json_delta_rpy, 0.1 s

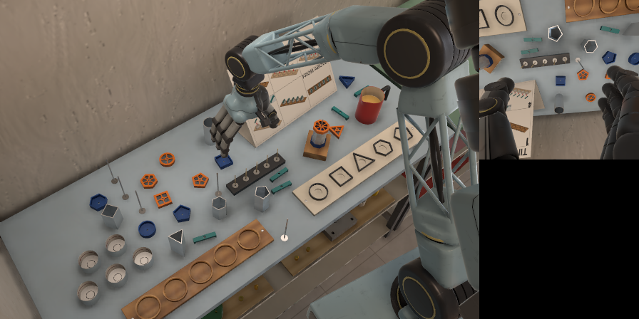R 667 129 302, 0 0 -100, 0 100 0, 146, tips 0 -86 177, 30 83 179, 0 83 179, -30 83 179. Base. Camera -69 531 1349, 52 -27 -81, -46 -89 0

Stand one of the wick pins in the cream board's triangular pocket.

{"arm": {"position": {"x": 2.2, "y": 8.3, "z": -0.2}, "rotation": {"roll": 0.0, "pitch": -0.1, "yaw": -0.5}, "grip": 0.85, "thumb": {"thumb_x": 0.0, "thumb_y": 1.4, "thumb_z": 0.1}, "index": {"index_x": 0.0, "index_y": -3.6, "index_z": 0.1}, "middle": {"middle_x": 0.0, "middle_y": -3.6, "middle_z": 0.1}, "ring": {"ring_x": 0.0, "ring_y": -3.6, "ring_z": 0.1}}}
